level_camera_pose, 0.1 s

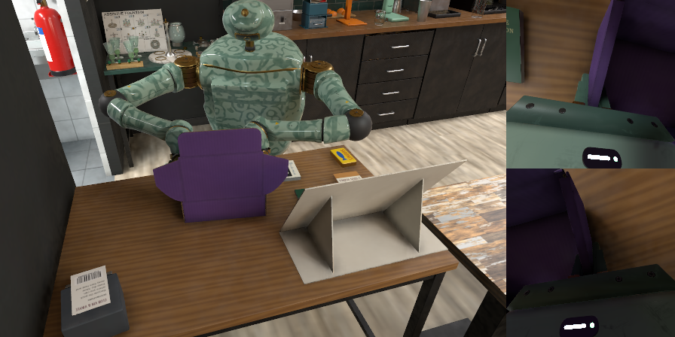R -221 715 902, 4 94 -34, -99 0 -11, 9. L 17 718 935, 3 95 -31, -99 0 -11, 9. Base. Camera 739, -1 55 83, 100 1 0
R445679476504594466401500489009 L504680484503595469401500489009 B500500500

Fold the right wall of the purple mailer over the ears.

R444678475503594466401499489006 L504682483503594467401499490007
